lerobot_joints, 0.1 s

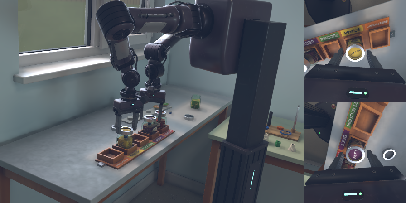R joints 84 -19 -115 87 -67 -5 -119, 281 145 920, 0 0 -100, 71 70 0, 68. L joints 69 93 -112 134 -56 -27 120, 225 326 920, 0 0 -100, 4 100 0, 68. Torso joints 855. Base. Camera -722 1136 1421, 68 -67 -29, -68 -73 9
{"right_j1.pos": 83.5, "right_j2.pos": -18.6, "right_j3.pos": -114.5, "right_j4.pos": 86.6, "right_j5.pos": -67.2, "right_j6.pos": -4.8, "right_j7.pos": -119.1, "right_grip.pos": 61, "left_j1.pos": 69.0, "left_j2.pos": 93.2, "left_j3.pos": -111.5, "left_j4.pos": 134.3, "left_j5.pos": -55.8, "left_j6.pos": -27.4, "left_j7.pos": 120.2, "left_grip.pos": 62, "t1.pos": 854.7, "forward.pos": 0.0, "left.pos": 0.0, "turn_left.pos": 0.0}

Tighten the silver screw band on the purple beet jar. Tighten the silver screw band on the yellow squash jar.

{"right_j1.pos": 83.8, "right_j2.pos": -18.9, "right_j3.pos": -114.9, "right_j4.pos": 86.5, "right_j5.pos": -66.9, "right_j6.pos": -4.4, "right_j7.pos": -134.9, "right_grip.pos": 61, "left_j1.pos": 69.2, "left_j2.pos": 93.1, "left_j3.pos": -111.7, "left_j4.pos": 134.2, "left_j5.pos": -55.7, "left_j6.pos": -27.4, "left_j7.pos": 135.6, "left_grip.pos": 62, "t1.pos": 854.4, "forward.pos": -0.2, "left.pos": 0.1, "turn_left.pos": 0.0}
